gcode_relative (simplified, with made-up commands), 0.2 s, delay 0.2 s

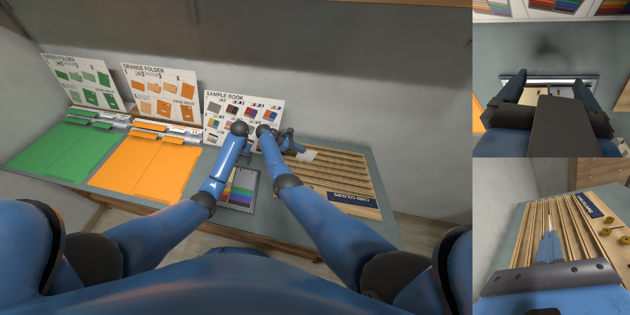R 615 -302 109, -18 -92 -34, -98 19 0, 1. L 577 13 62, 8 -1 -100, -36 -93 -2, 94. Base. Camera 103 4 731, 58 3 -81, 6 -100 0

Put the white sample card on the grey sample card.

T1 G91 G1 X-5.2 Y3.6 Z16.3 A1.9 B-2.3 C2.0 S0.4
